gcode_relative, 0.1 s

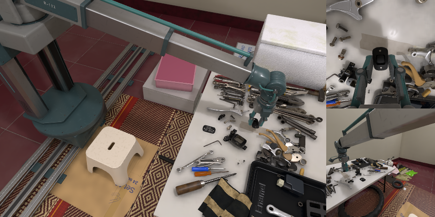R 1058 78 62, 0 0 -100, 97 25 0, 31. Camera 915 -614 850, -25 59 -77, 92 38 -1

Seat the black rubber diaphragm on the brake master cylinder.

G91 G1 X-3.2 Y-7.5 Z4.3 A0.2 B0.0 C4.0 S29.1
